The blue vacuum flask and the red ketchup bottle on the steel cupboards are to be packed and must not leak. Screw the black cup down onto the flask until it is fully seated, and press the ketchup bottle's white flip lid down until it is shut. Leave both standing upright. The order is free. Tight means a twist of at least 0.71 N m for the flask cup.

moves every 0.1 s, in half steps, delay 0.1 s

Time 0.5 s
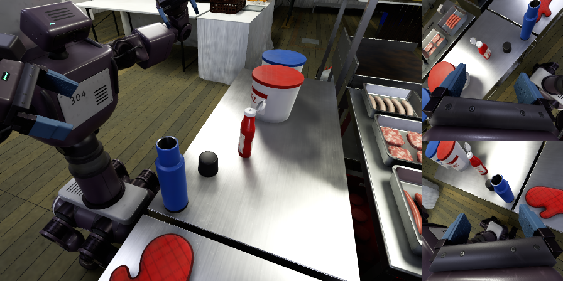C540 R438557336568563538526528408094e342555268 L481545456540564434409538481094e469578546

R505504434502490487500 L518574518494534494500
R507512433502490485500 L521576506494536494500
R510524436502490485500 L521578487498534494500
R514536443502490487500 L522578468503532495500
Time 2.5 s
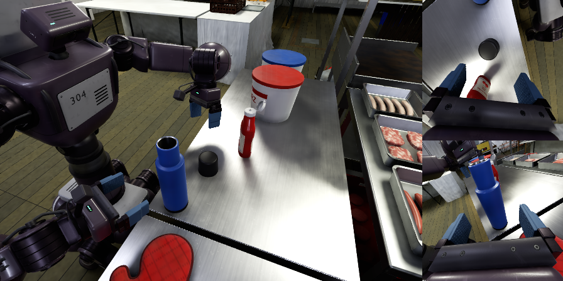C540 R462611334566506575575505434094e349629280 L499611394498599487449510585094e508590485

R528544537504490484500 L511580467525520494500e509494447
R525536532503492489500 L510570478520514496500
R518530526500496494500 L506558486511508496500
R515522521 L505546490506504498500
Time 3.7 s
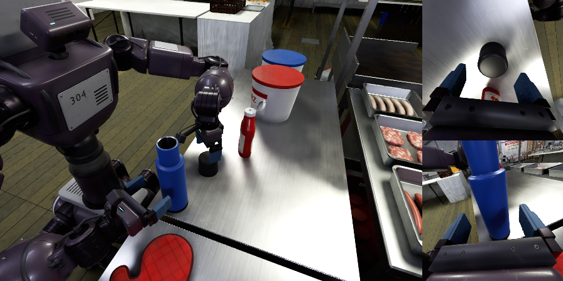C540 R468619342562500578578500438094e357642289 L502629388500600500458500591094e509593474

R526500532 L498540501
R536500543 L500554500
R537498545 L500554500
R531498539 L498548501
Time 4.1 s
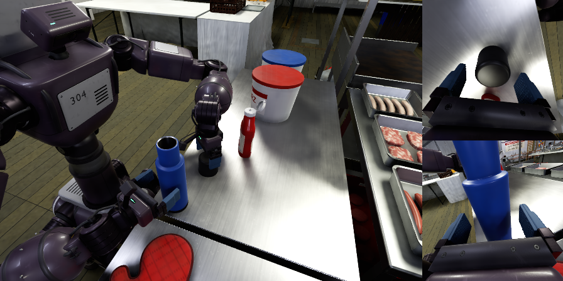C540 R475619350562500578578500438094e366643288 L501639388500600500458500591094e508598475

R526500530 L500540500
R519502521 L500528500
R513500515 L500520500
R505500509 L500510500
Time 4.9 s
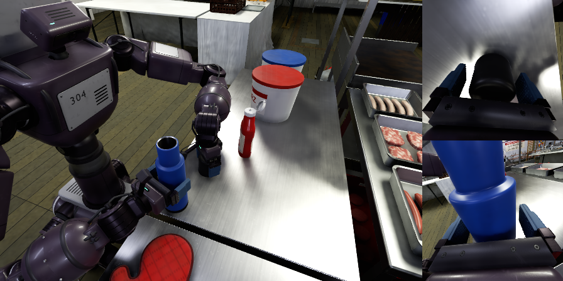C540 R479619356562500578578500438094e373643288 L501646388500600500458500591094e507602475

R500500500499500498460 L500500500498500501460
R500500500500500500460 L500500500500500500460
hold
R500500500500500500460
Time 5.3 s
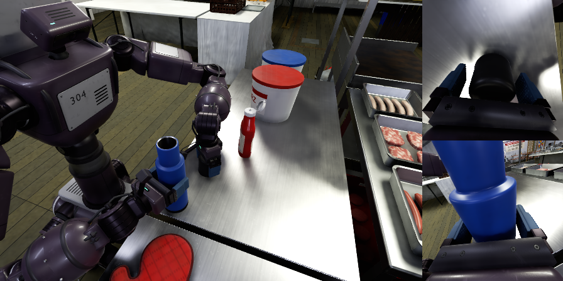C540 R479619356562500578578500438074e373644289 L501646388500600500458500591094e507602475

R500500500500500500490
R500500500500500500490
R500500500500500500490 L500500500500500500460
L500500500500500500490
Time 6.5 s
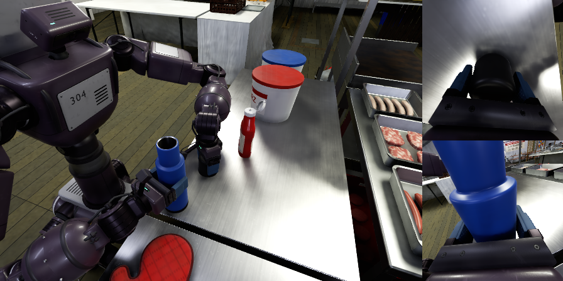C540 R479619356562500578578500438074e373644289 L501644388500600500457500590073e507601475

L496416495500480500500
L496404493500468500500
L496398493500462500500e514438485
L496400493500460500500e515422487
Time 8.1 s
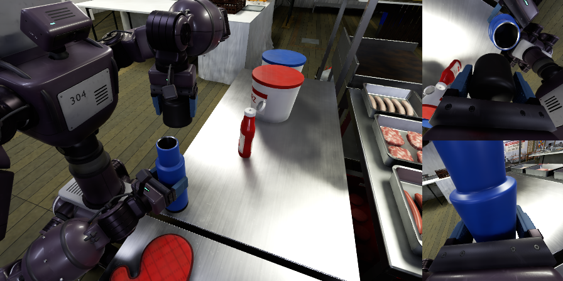C540 R479619356562500578578500438074e373644289 L477575363500600501400500503073e505544445

L458498459498484501500
L467500468498488501500
L481500481500460500500
L494500494500426500500
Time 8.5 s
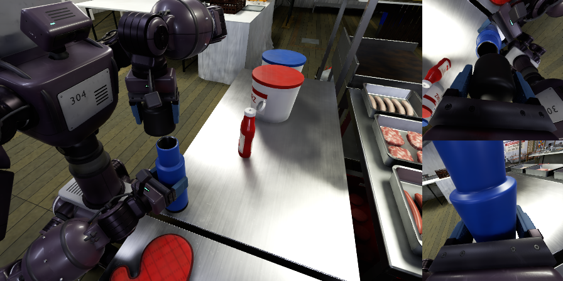C540 R479619356562500578578500438074e373644289 L472576357500600500401500486073e502542437

L500500500498410501500
L502500501498406501500
L500500500500406500500
L500498500501406502500
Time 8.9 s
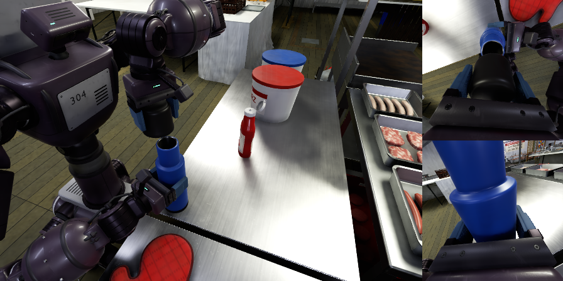C540 R479619356562500578578500438074e373644289 L472576357500600500433500426073e501537438

L500498500501406502500
L500500500500406500500
L500500500500406500500e487466506
L500500500498406501500
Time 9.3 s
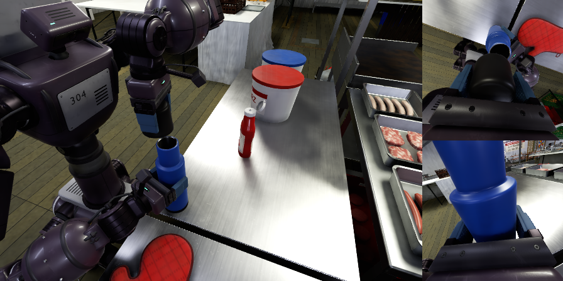C540 R479619356562500578578500438074e373644288 L472576357500600500506500400073e499531439

L500498500500406500500
L500498500500412500500
L500498500500444500500
hold
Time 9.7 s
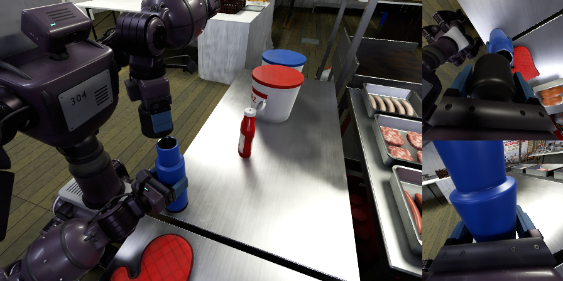C540 R479619356562500578578500438074e373644288 L472575357500600500554500416073e496526440

hold
L500500500500500500500
hold
L500500500
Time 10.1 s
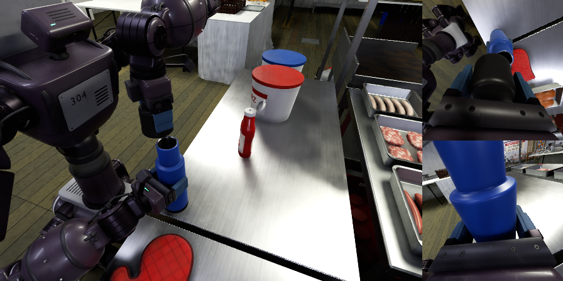C540 R479619356562500578578500438074e373644288 L472575357500600500555500416073e496526440

hold
hold
L512506490
L524512482
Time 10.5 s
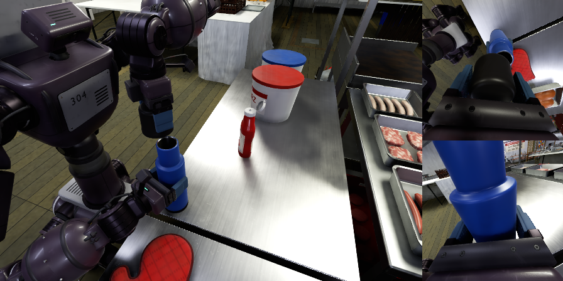C540 R479619356562500578578500438074e373644288 L473576356500600500555500416073e496527440

L525518480
L520520483
L512522490
L504522499
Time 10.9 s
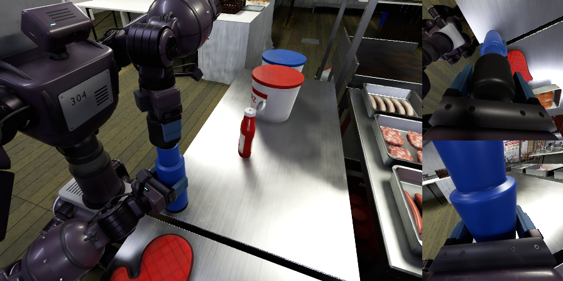C540 R479619356562500578578500438074e373644288 L477580353500600500555500416073e497530437

L501518502
L500516500
L500514500
L500512500
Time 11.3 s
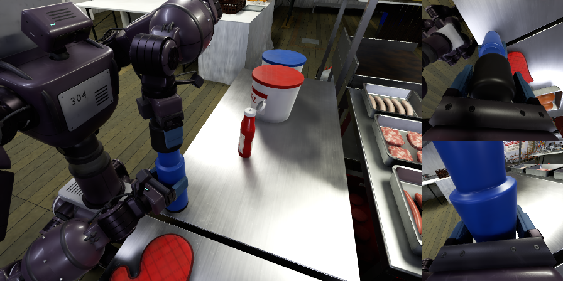C540 R479619356562500578578500438074e373644288 L477584353500600500555500416073e498531437

hold
hold
hold
L500510500500492500500
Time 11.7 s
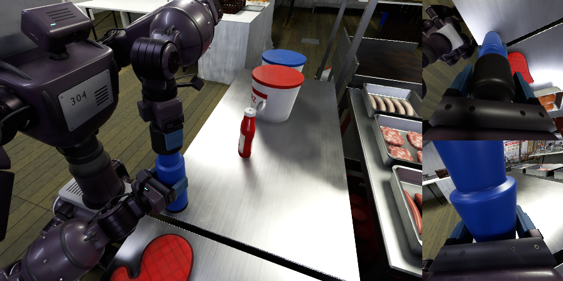C540 R479619356562500578578500438074e373644288 L477585353500600500555500416073e498532437

L500526500500476500500
L500540500500466500500
L500544500500464500500
L500542500498464501500
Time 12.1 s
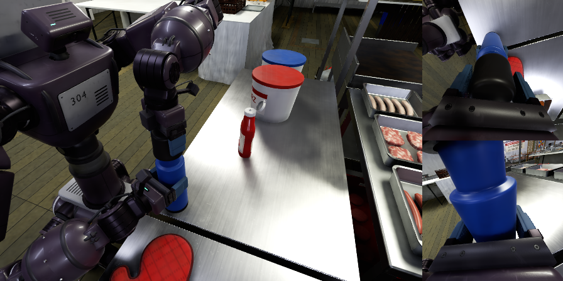C540 R479619356562500578578500438074e373644288 L477593353500600500574500433073e499533436

L500536500498464501500
L500526500500488500500
L502518499502532499500
L500516500501564498500
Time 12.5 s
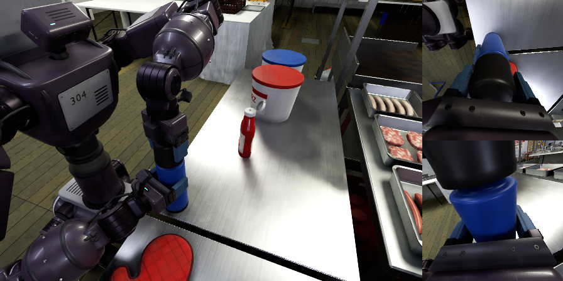C540 R479619356562500578578500438074e373644288 L477596353499600500570500429073e499535436

L502512499501576498500
L500510500501578498500
L500508500501576498500
L500508500501576498500
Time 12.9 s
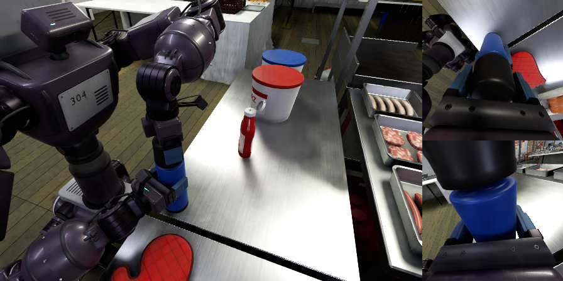C540 R479619356563500578578499437073e373644288 L477596353499600500529500404073e501539436

L500506500501578498500
L501506502499578498500
L501506502499576498500
L501506502501576498500
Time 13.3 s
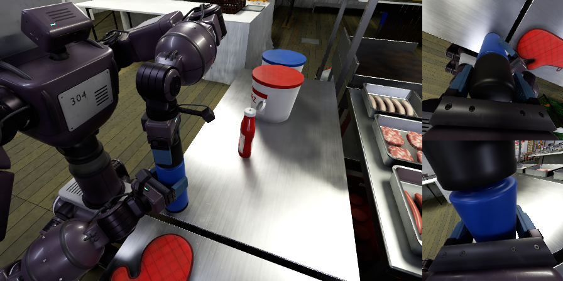C540 R479619356562500578578499438073e373644288 L477596353499600500474500403073e502543436

L500506500501576498500
L501508502501576498500
L501508502499576498500
L501508502501578498500
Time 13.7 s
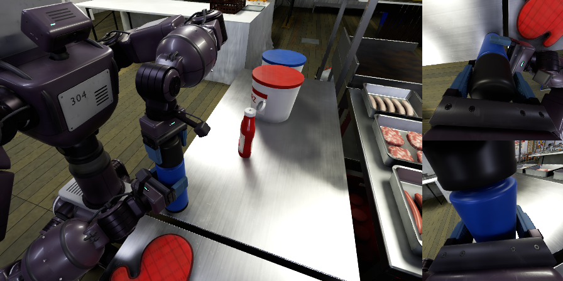C540 R479619356562500578578499438073e373644288 L476596353499600500427499432073e503546435

L501508502501578498500
L501508502499576498500
L501506502499576498500
L501508502501578498500
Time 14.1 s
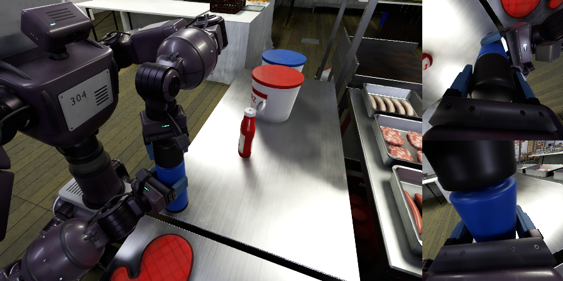C540 R479619356562500578578499438074e373644288 L476596353499600500402499481073e504550435

L501506502501578498500
L501506504499576498500
L503506503499576498500
L502506501499576498500
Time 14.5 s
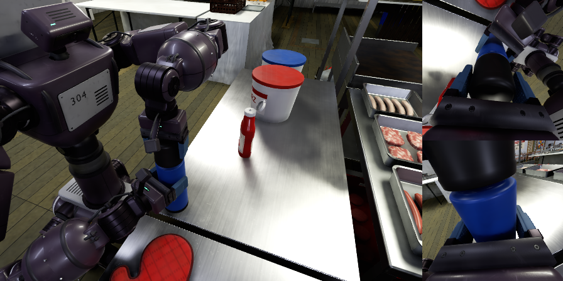C540 R479619356562500578578499438074e373644288 L476596353500600500409500542073e505552435

L502508501501576498500
L502506501499576498500
L503506503499576498500
L503506503499578498500
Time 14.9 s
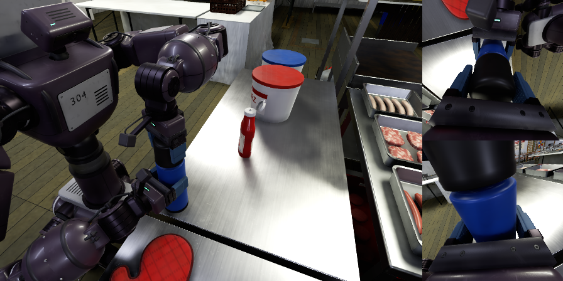C540 R479619356562500578578499438073e373644288 L476596353500600500439500579073e505555435

L502508501499578498500
L502508501501576498500
L502508501501576498500
R499500498 L504508501500576500500
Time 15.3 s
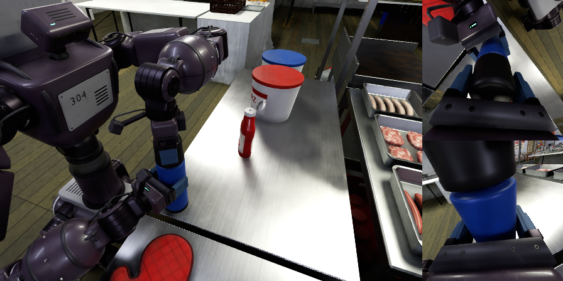C540 R479619356563500578578500437073e373644288 L476596353500600500498500600073e505557435

L504508501500576500500
L502508501499576498500
L502508501499578498500
L504506501500578500500
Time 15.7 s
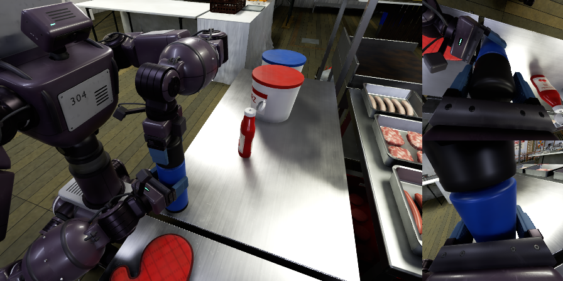C540 R479619356563500578578500437073e373644288 L476597353500600500551500586073e506559435

L504506501500576500500
L502506499499576498500
L502508499501578498500
L504508499502578499500
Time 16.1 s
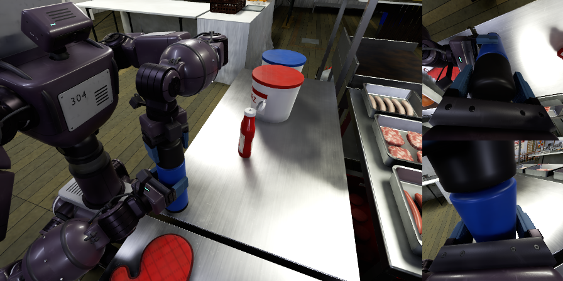C540 R479619356563499578578500437074e373644288 L476597353500600500589500545073e506561434

L504508501500576500500
L502506501500574500500
L502508499500570500500
L502508499502564499500
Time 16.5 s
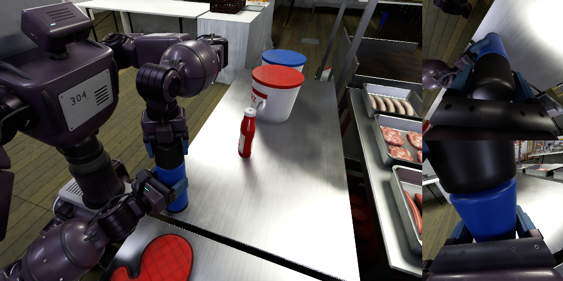C540 R479619356563500578578500437073e373644288 L477597353500600500600500501073e506563434

L502506501500542500500
L502506501500518500500
hold
hold
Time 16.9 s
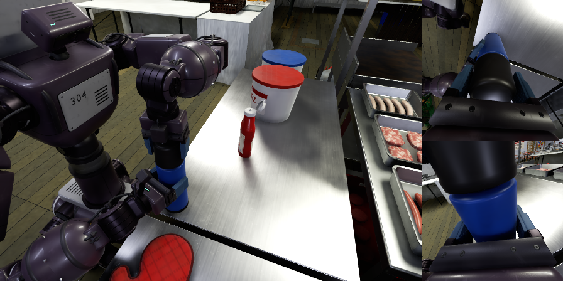C540 R479619356563500578578500437073e373644288 L477597353500600499598500483073e506563434

L500500500500500500500
hold
hold
hold
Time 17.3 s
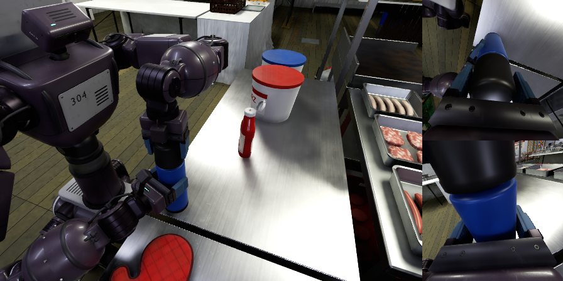C540 R479619356562500578578500438073e373644288 L477597353500600500599500483073e506563434

L500500500500500500512
hold
hold
hold
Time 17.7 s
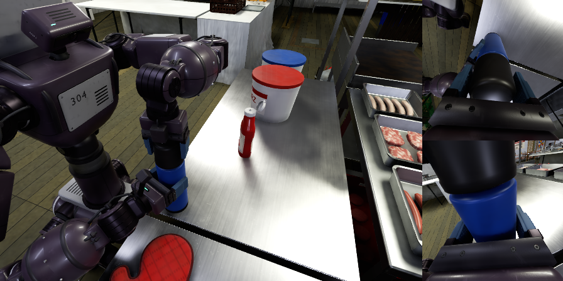C540 R479619356562500578578500438073e373644288 L477597353500600500599500483085e506563434

L500502500500492500500
L502504501500456500500
L502506501500416500500
L501504502500398500500
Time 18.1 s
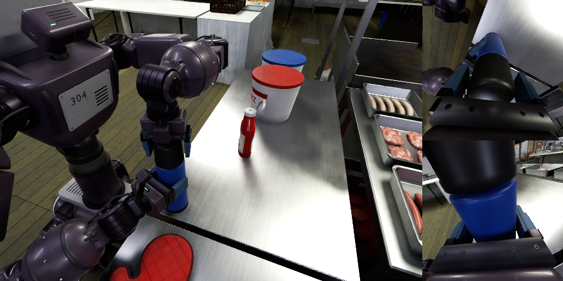C540 R479619356562500578578500438073e373644288 L477597353500600500599500515085e506563434

L500502500500396500500
L500500500500396500500
L500500500498396501500
L499500502498396501500
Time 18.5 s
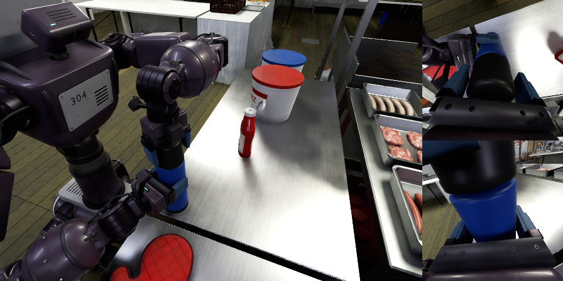C540 R479619356562500578578500438073e373644288 L477598353500600500551500586085e506561435

L499500502500396500500
L498500501500396500500e498484501
L499500498498396501500
L500500500498396501500
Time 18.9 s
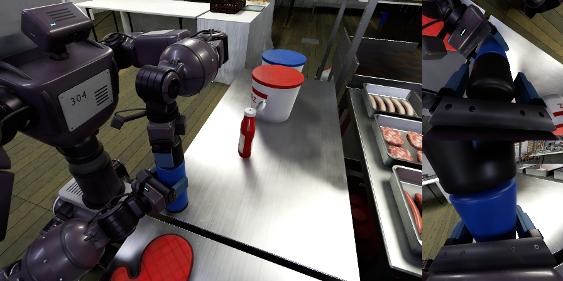C540 R479619356562500578578500438073e373644288 L477598353501600500485500599085e506558435

L498500501499396502500
L498500501499396502500
L500500500500406500500
L500500500500442500500
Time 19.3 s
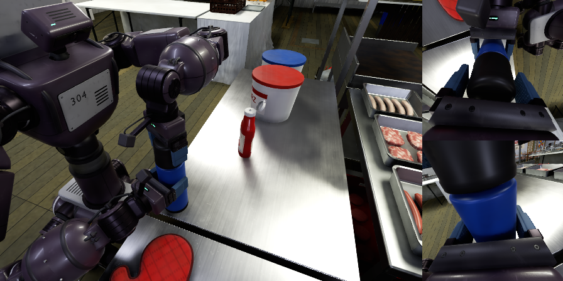C540 R479619356562500578578500438073e373644288 L477598353500600500422500562085e505556435

hold
hold
L500500500500500500460
L500500500500500500460
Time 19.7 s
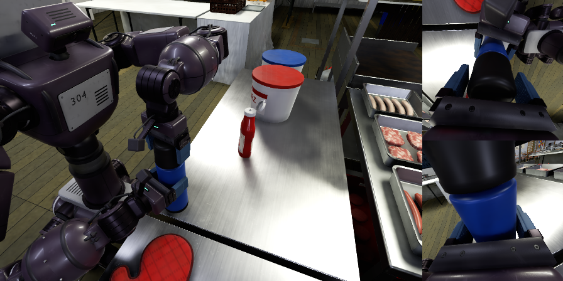C540 R479619356562500578578500438073e373644288 L477598353500600500416500555085e505556435

L500500500500502500460
hold
L498500501500500500460
L498504501500500500490
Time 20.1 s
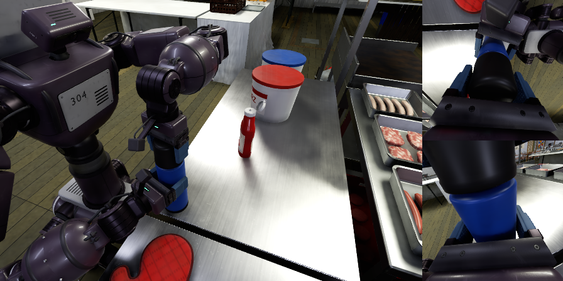C540 R479619356562500578578499438073e373644288 L477598353500600500416500555073e505556435

L498510501500500500490
L500514500500500500490
hold
hold
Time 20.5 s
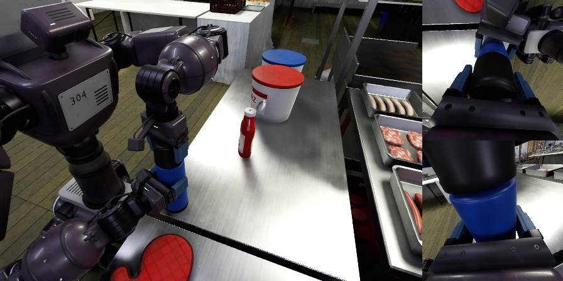C540 R479619356562500578578500438073e373644288 L477598353500600500416500555073e505556435

hold
L498514501500518500500
L498514501500544500500
L498512501502564499500
